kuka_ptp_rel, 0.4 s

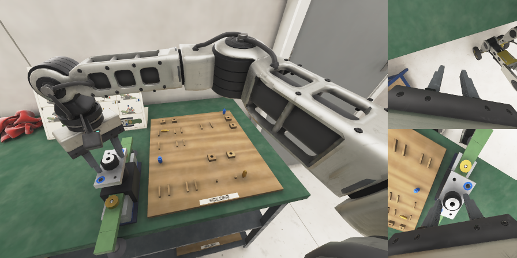R joints 99 -3 -95 76 -80 87 -132, 418 92 955, 0 0 -100, -51 86 0, 49. L joints 132 100 -115 120 -88 108 -16, 291 435 979, -1 0 -100, -62 -79 0, 36. Torso joints 377. Base. Head -20 40. Camera 120 -29 1259, 72 -26 -65, -34 -94 0

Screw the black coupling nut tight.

R: PTP_REL {A1 0.01, A2 0.05, A3 0.02, A4 0.04, A5 -0.01, A6 0.04, A7 -0.73}
R: GRIP(31.9)
